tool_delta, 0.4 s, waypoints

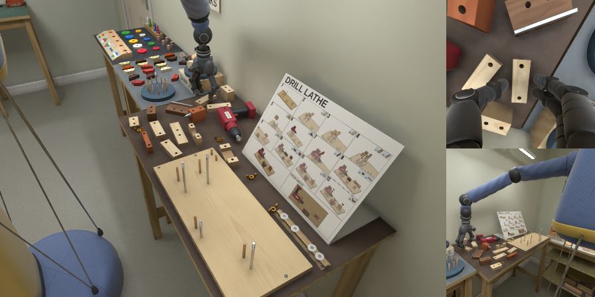R -82 701 1277, 0 100 0, -75 0 66, 48, tips 0 -36 177, 15 34 178, -15 34 178. Base. Camera 749, 0 63 78, 100 0 0

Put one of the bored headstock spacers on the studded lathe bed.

R501499525501499500501t500499500i500500500m500500500 B500500500
